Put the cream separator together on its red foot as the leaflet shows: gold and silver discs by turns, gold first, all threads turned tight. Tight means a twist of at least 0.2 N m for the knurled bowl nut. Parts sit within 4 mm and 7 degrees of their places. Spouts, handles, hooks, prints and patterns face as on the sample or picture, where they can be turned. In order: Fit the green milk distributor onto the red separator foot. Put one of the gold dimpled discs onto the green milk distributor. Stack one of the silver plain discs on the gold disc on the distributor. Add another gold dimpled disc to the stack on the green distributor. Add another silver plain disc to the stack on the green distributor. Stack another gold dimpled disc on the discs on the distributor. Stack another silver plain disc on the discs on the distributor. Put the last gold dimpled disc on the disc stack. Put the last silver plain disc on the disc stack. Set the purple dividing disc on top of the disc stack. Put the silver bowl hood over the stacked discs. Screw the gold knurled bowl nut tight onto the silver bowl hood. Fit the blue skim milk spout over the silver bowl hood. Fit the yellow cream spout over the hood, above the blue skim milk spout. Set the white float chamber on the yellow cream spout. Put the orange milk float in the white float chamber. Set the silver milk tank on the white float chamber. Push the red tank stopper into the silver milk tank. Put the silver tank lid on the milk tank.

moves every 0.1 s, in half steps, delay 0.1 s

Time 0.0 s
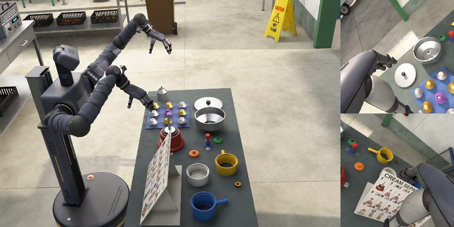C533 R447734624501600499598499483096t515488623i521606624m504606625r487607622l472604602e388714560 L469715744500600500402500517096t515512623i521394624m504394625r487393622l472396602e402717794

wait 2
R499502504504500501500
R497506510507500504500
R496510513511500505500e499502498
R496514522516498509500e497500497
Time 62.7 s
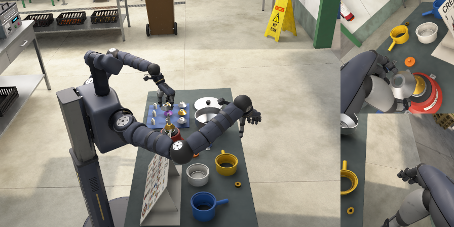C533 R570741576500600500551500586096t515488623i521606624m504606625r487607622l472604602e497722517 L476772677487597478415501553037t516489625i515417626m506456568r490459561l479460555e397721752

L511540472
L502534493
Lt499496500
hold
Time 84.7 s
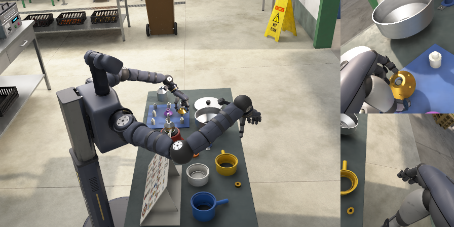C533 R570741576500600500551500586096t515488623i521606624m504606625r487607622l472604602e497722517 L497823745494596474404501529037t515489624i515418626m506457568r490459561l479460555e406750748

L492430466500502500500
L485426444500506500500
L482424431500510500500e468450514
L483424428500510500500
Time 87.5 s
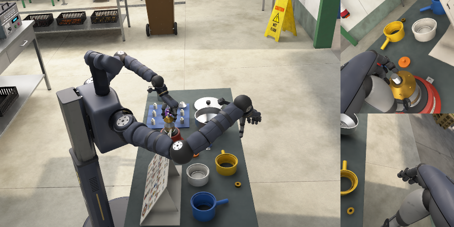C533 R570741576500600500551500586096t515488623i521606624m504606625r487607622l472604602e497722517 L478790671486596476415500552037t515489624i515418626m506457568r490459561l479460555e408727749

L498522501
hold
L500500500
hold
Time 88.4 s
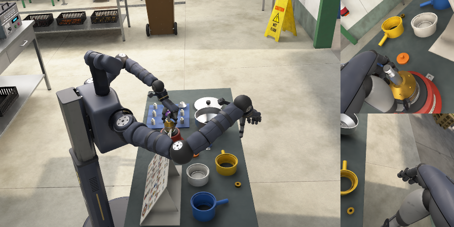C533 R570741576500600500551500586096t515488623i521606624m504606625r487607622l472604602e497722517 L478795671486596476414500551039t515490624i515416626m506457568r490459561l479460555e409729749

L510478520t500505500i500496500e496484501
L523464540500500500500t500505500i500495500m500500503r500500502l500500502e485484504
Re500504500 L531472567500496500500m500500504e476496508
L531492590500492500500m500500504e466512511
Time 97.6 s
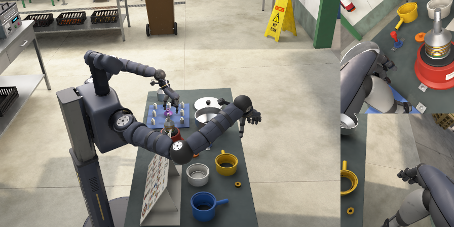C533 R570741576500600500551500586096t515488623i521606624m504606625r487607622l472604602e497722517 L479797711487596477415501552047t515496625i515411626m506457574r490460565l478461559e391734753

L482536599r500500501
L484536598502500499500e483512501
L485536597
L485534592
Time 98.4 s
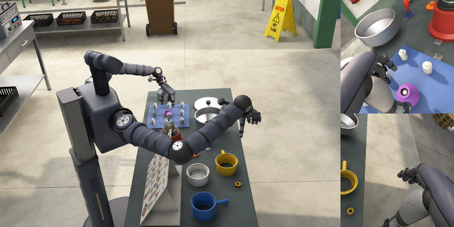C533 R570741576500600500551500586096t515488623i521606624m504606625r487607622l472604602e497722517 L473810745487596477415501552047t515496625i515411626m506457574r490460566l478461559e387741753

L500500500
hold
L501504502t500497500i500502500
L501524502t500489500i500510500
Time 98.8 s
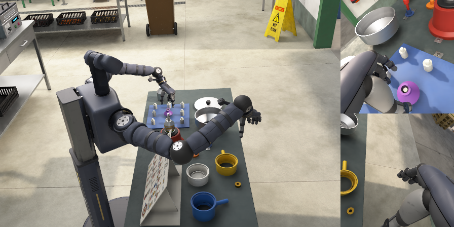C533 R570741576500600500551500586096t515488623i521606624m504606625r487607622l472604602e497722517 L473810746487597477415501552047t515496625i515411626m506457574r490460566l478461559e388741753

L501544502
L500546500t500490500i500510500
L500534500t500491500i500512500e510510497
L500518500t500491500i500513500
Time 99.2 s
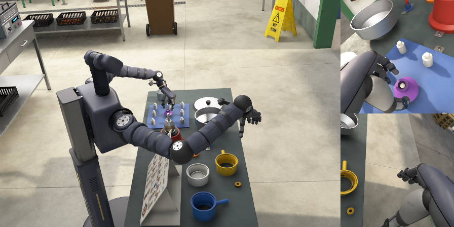C533 R570741576500600500551500586096t515488623i521606624m504606625r487607622l472604602e497722517 L473818746487596477415501552030t515484625i515422626m506457574r490460566l478461559e389745752

Lt500491500
L499500498t500491500i500507500
Lt501496499i501507498r500500499
Lt500498500i500503500r499500500
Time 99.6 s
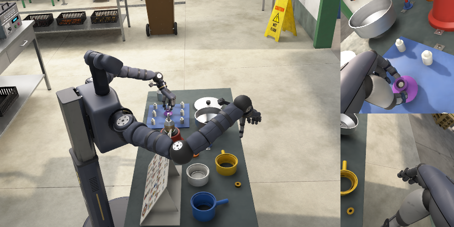C533 R570741576500600500551500586096t515488623i521606624m504606625r487607622l472604602e497722517 L473819746487597477415501552013t515474625i515434626m506457574r490460566l478461559e390745752

Lt501497499i501505499
Lt501489498i501509498m500500498r500500498l501500499
Lt501484495i502516495m500500497r501500497l501500497
Lt501486496i502514496m500500497
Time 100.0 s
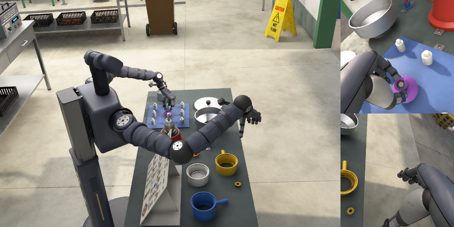C533 R570741576500600500551500586096t515488623i521606624m504606625r487607622l472604602e497722517 L473819746487597477415501552011t515473624i515436626m506457573r490460565l479461559e390745752

Lt501489497i502512496m500500497r500500497l501500497
Lt501491498i502510497m500500497r500500497
L500496500m500500497l500500498
L500474497m500500497r500500497l500500498
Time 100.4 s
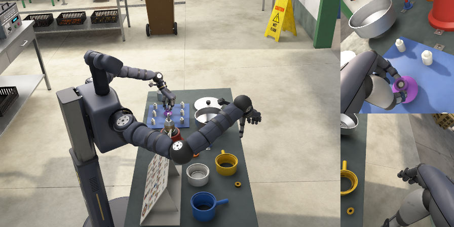C533 R570741576500600500551500586096t515488623i521606624m504606625r487607622l472604602e497722517 L473819746487597477415501552011t515473624i516436625m506457569r490460561l479460555e390745752

L500446493i501509498m500500497l500500498
L501426472
L502418450t501491498m500500497r499499498l500499498
L504418436t501492498i501509497e484460505
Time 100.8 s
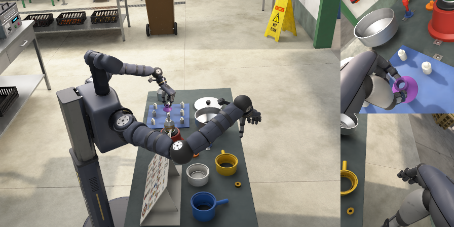C533 R570741576500600500551500586096t515488623i521606624m504606625r487607622l472604602e497722517 L474807742487597478415501552011t515473624i516436626m507457566r491460559l479460553e387741753

L505420428t501493499i500507498m500499498
L506424425t501494499i500506498r500498499l500499500
L505424424t501492498i501507498m500499500
L505424424t501492498
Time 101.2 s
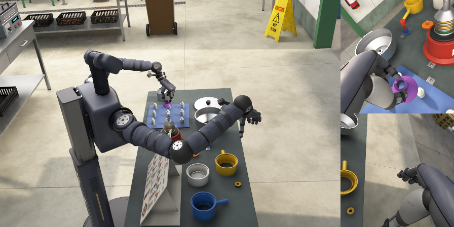C533 R570741576500600500551500586096t515488623i521606624m504606625r487607622l472604602e497722517 L475790726487597478415501552012t515473624i515436625m507456563r490458557l478459552e384733754

Re501500502 L505428421e507468500
L504436416t501491498i501509498e514470499
L505442411t501490498i501510498e519472498
L507450407i501510497m500500499r500499499l500500499e528470497
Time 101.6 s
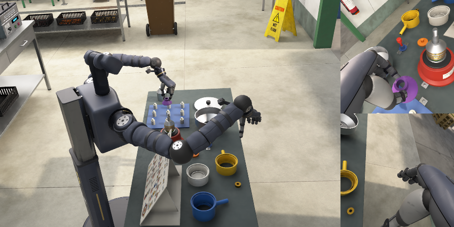C533 R570741576500600500551500586096t515488623i521606624m504606625r487607622l472604602e497722517 L476776709487597478415501552012t515473624i515436625m507455564r490458557l478459552e385727754

L507456404t501491498
L507464400t501493499i501508498
L507472397t501494499i501506499m500500501l501500500
L507482397r500501501l501500501
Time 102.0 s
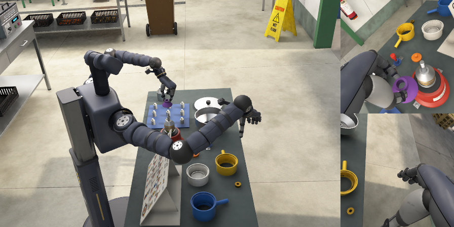C533 R570741576500600500551500586096t515488623i521606624m504606625r487607622l472604602e497722517 L477767688487597478415501552012t515473624i515436625m507456563r490457556l478459551e393721752

L506492405t501494499m500500502e555470483
L504520436499500498500t501496499i501505499m500500502r500501502l500501502
L503540470t500497499i500504499m500500503r500501503l500501502
L500534493t500498499i500503499m500501503r500501503l500501503
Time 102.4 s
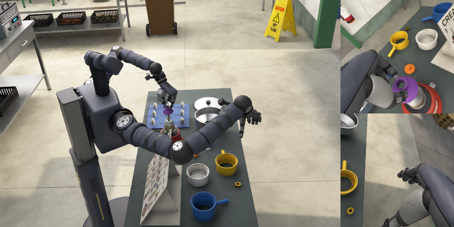C533 R570741576500600500551500586096t515488623i521606624m504606625r487607622l472604602e497722517 L478768671487597478415501552013t515473624i515436626m507456565r490458558l478459552e404716749

Lm500501504r500501503l501501503
Lt500496499
Lt501491498i501508498m500500501
L500502500t501487497i502512496m500499498r500499498l500499498
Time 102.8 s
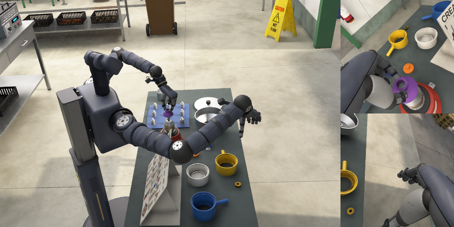C533 R570741576500600500551500586096t515488623i521606624m504606625r487607622l472604602e497722517 L478771671488597477415501552012t515474624i515436626m507457569r490459561l479461556e406718749

L500516500498500501500t501486497i502514496m500500497
L502532499497500502500t501487497i502513496m500500497r500500497
L502546499m500500497r499499497l500499498
L502554499t501488497
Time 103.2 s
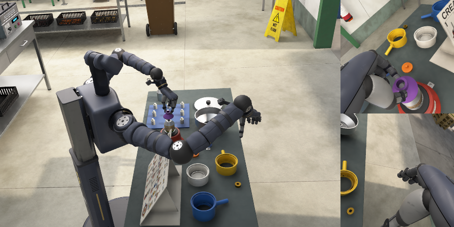C533 R570741576500600500551500586096t515488623i521606624m504606625r487607622l472604602e497722517 L478776670487596476415501552011t515472624i515436625m507457566r490458559l479460553e406720749

L500548500t501489498i502511497m500499498l500499498e506518501
L500536500t501490498r500499499e504512499
L500520500i502510498e503504500
Re500502500 Lt501491498i501509498m500499499
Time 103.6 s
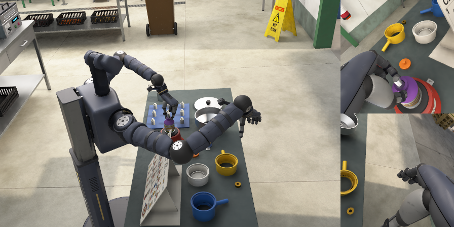C533 R570741576500600500551500586096t515488623i521606624m504606625r487607622l472604602e497722517 L478785670487596476415501552012t515473624i516437625m507456563r490457557l478458551e408724749

Lt501492498i501507498
Lt501494499i500505499m500500501
Lt501496499i500504499m500501502r500501501l501501501
Lt501497499i500503499m500501504r500501503l501501502
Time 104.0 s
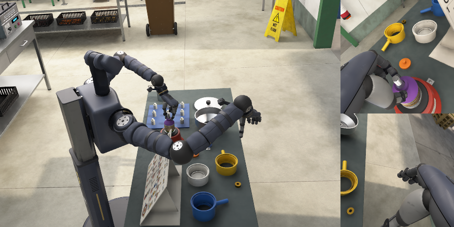C533 R570741576500600500551500586096t515488623i521606624m504606625r487607622l472604602e497722517 L479785670487596476415501552013t515473624i515436626m507455563r490457556l478458551e408725749

Lt500498500i500502500m500500501r500500501l500500501
L500500500500498500500t500499500i501500500m500499498r500499499l500499499
Lt500501500i501499500m500500498
L500500500500500500500t500502500i500498500m500500498l500500499
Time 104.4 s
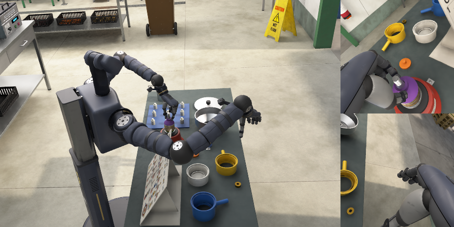C533 R570741576500600500551500586096t515488623i521606624m504606625r487607622l472604602e497722517 L479785670487596476414501552014t515474625i515435626m507455564r490457557l478458552e408725749

L504488509500502500500t500504500i500496500
L516470528t500507500i500491500m500500502r500501502l500501501
L521464554t500507500i500490500m500501506r500502504l501502503
L518476579502496499500m499502507r500500504l501502506e463494511
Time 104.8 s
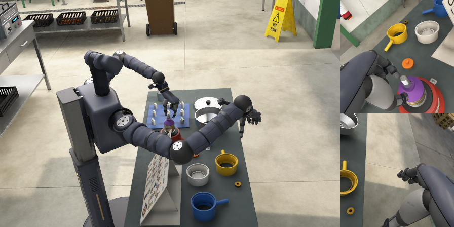C533 R570741576500600500551500586096t515488623i521606624m504606625r487607622l472604602e497722517 L481781674487596476415501552022t515480625i516429626m507456564r490458558l478459552e407724750

L507494598503490500500m499501507r500501505
L493506603504486499500m499500505r500501505
L485514602507482500500m500499504l500500502
L480516603507480500500l500500502
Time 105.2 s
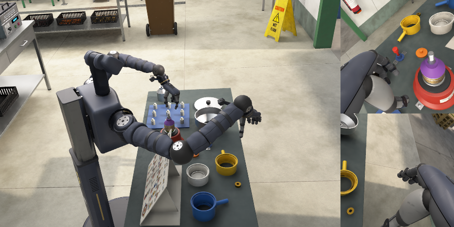C533 R570741576500600500551500586096t515488623i521606624m504606625r487607622l472604602e497722517 L482780695489597477411501545028t515483625i515423626m506457572r490459564l479461557e396725752

L479518601507482500500r500500501e438506507
L481518600507482500500e445504504
L481518600507482500500e448502502
L480518603507480500500
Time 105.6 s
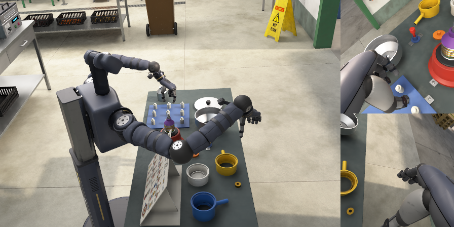C533 R570741576500600500551500586096t515488623i521606624m504606625r487607622l472604602e497721517 L477784717492598481405499532028t515483625i515423626m506456574r490459565l478461559e383727754

L482516602509480498500
L481518600509482498500
L478518600507482500500
L479518601508480501500
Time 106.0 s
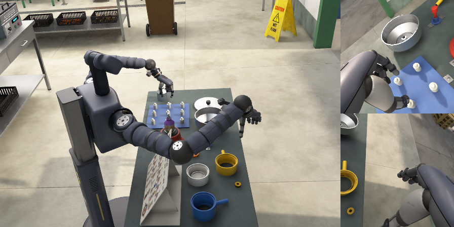C533 R570741576500600500551500586096t515488623i521606624m504606625r487607622l472604602e497722517 L473788739496599485402499518028t515483625i515423626m506456574r490459566l478461559e374729754

L481518600508480501500
L481516600507482500500e489500498
L481516600507482500500e490500500
L481518600509480498500e496504501
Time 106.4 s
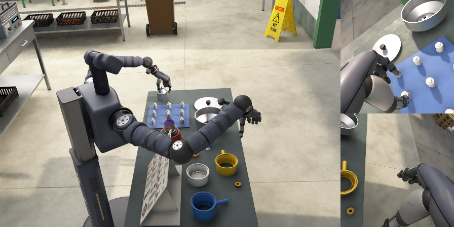C533 R570741576500600500551500586096t515488623i521606624m504606625r487607622l472604602e497722517 L469792761497599490400498504028t515483625i515423626m506456574r490459566l478461559e370730753

L481520600509480498500e501508502
L482518602507480500500e506504501
L481518600507482500500e514504502
L481516597509482498500
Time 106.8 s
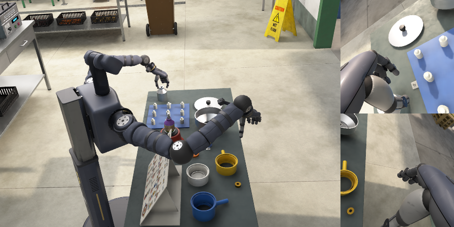C533 R570741576500600500551500586096t515488623i521606624m504606625r487607622l472604602e497722517 L464796786499600495401499488028t515483625i515423626m506456574r490459566l478461559e371731753

L482514589507482500500
L485512577507484500500
L490508553504490499500
L495504524
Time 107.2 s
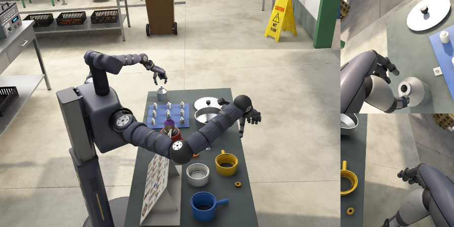C533 R570741576500600500551500586096t515488623i521606624m504606625r487607622l472604602e497722517 L461799801500600499403500477028t515483625i515423626m506456574r490459566l478461559e374733753

hold
hold
hold
Lt500503500i500496500m500500504
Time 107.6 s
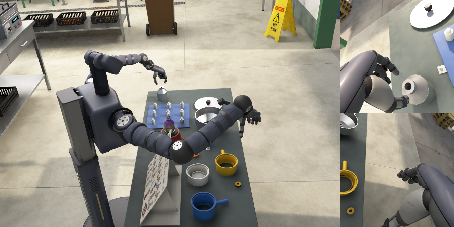C533 R570741576500600500551500586096t515488623i521606624m504606625r487607622l472604602e497722517 L461799803500600500403500477028t515483625i515423626m506456574r490459566l478461559e375733754

Lt500512501i502486501m499495523
Lt500522500i505480500m499472544
Lt500525498i508477498m500448544
Li506484497m501445526
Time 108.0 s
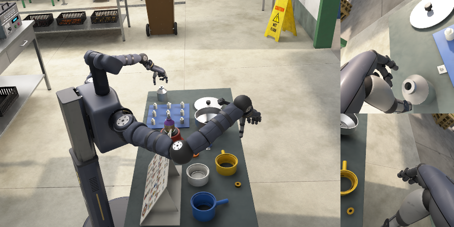C533 R570741576500600500551500586096t515488623i521606624m504606625r487607622l472604602e497722517 L461799803500600500403500477059t515499625i519406627m504443610r490459566l478461559e375733754

Lt500509498m502466506
Lm501483500
hold
hold
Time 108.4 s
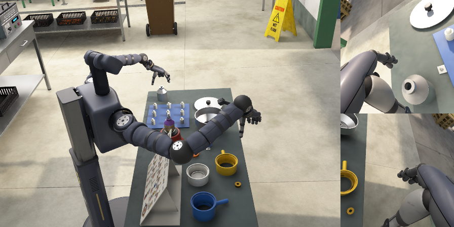C533 R570741576500600500551500586096t515488623i521606624m504606625r487607622l472604602e497722517 L461799803500600500403500477096t515512623i523394624m506395625r490459566l478461559e375733754

hold
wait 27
L502524499t500494501i500505501m500503500
L502544499t500484502i500516502m500511500
L500546500t500484501i500516501m500512500
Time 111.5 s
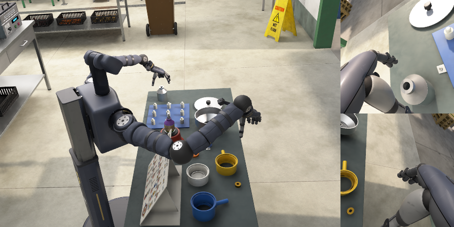C533 R570741576500600500551500586096t515488623i521606624m504606625r487607622l472604602e497722517 L461802802500600500403500477096t515509624i523397625m506395625r490459566l478461559e376734754

L501532502t500488500i500513500m500512500
L500516500t500490500i500511500m500512500
Lt500486500i500512500m500512500
Lt500485500i500512500m500512500
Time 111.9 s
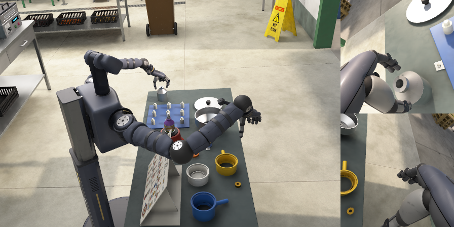C533 R570741576500600500551500586096t515488623i521606624m504606625r487607622l472604602e497722517 L461808803500600500403500477063t515491625i523416625m506412625r490459566l478461559e378737753

Lt500489500i500512500m500512500
Lt500491500i500512500m500512500
Lt500491500i500510500m500512500
Lt500495500m500511500
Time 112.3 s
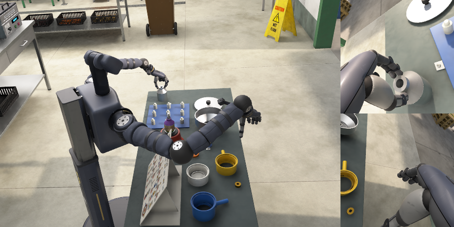C533 R570741576500600500551500586096t515488623i521606624m504606625r487607622l472604602e497722517 L461808803500600500403500477033t515477625i523431626m506427625r490459566l478461559e377737753

Lt500502500i500500499m500505500
Lt501494498i500505499m500502499
Lt502480494i499510497m500506497r500500498l501500498
Lt503470490i498515496m499511495r500500497
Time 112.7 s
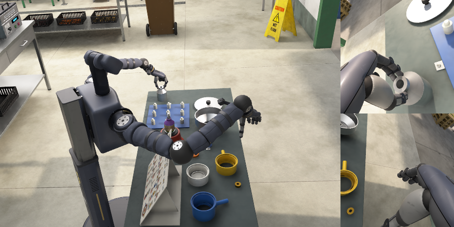C533 R570741576500600500551500586096t515488623i521606624m504606625r487607622l472604602e497722517 L461808803500600500403500477026t515474624i524433625m506434625r490459565l478461559e377737753

L500494497t504467488i497518494m499514494l501499497
L501474492t503472490i498517495m499512495r500500497
L502450483500502500500t503479494i498514496m500508497r500500497l501500498
L506434455500510500500t502481494i498513496m500507497l500500498e470466500
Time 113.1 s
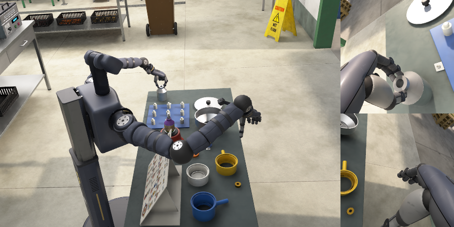C533 R570741576500600500551500586096t515488623i521606624m504606625r487607622l472604602e497722517 L462805802500600500403500477023t514473624i524433626m506435624r490459562l479460556e376736753

L510432427500518500500r500500497l500500498
L511436412500522500500l500500498
L511438409500524500500r500499497l500499498
L511440409500524500500t502479494l500499498
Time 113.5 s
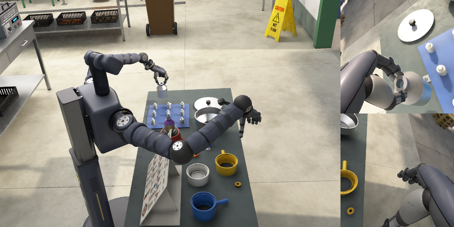C533 R570741576500600500551500586096t515488623i521606624m504606625r487607622l472604602e497722517 L463791786500600500401500490024t514473624i523433626m506435624r490459559l479460553e369730753

L511440409498524501500
L511440409498524501500t502480494r499499498l500499499
L512438410500524500500
L511440409498522501500e499480498
